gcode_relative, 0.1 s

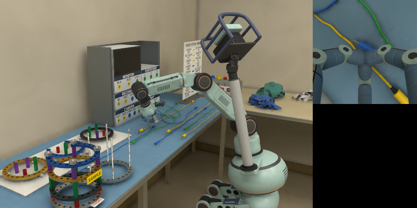R 432 277 43, -1 -55 -84, 0 84 -55, 0, tips 0 -7 133, 6 4 134, -7 4 133. Base. Camera -363 1648 606, 47 -84 -28, -87 -49 0

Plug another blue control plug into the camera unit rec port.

G91 G1 X0.2 Y4.8 Z-3.1 A0.0 B0.0 C0.0 S9.8
M100 (thumb) 0.0 -5.9 0.0
M100 (index) 6.0 4.1 0.1
M100 (middle) -5.0 2.0 0.0
